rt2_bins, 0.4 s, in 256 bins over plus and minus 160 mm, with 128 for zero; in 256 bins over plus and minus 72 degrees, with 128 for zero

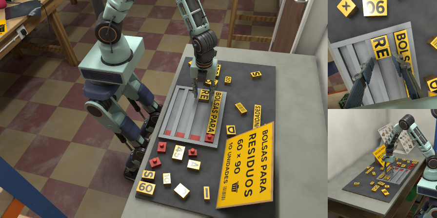R 443 -68 76, 0 8 -100, 100 1 0, 50. Base. Camera 558 -835 869, -24 61 -75, 96 28 -8

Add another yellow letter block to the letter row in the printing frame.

0 106 54 139 127 128 130 145 128 128 128
